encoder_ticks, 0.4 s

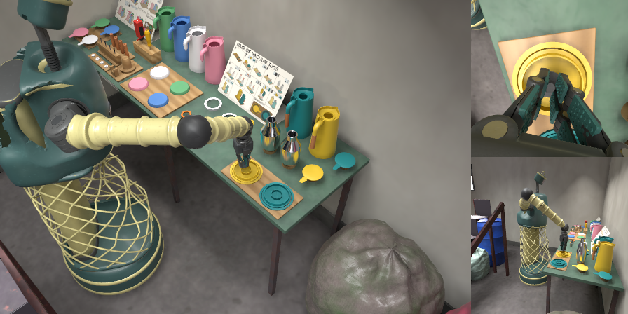R joints 109 28 41 99 -76 -49 -39, 748 -151 75, 1 0 -100, 99 12 1, 13. Torso joints 698. Base. Camera 471 -1505 1665, 12 65 -75, 98 -19 -1
3289,2370,2514,3179,1180,1489,1610,13,698,0,0,2048

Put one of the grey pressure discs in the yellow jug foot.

3287,2377,2512,3164,1187,1482,1593,0,699,0,0,2048
